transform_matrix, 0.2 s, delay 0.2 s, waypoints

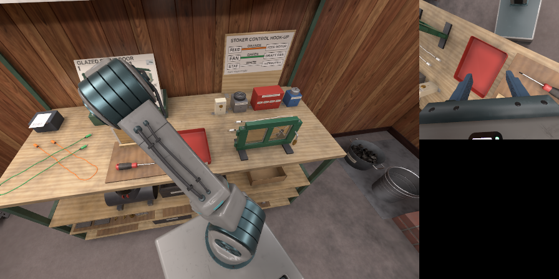R 546 68 247, -28 -36 -89, -25 92 -29, 64. Base. Head -28 50. Camera -8 114 777, 57 -30 -77, -47 -88 0
matrix: -0.928 -0.249 -0.275 0.546 -0.142 0.924 -0.356 0.068 0.343 -0.292 -0.893 0.247; gripper: 0.064
base: 0.000 0.000 0.000
head: -0.489 0.872

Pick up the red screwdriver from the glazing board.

matrix: -0.821 -0.515 -0.247 0.565 -0.389 0.821 -0.419 0.123 0.419 -0.248 -0.874 0.213
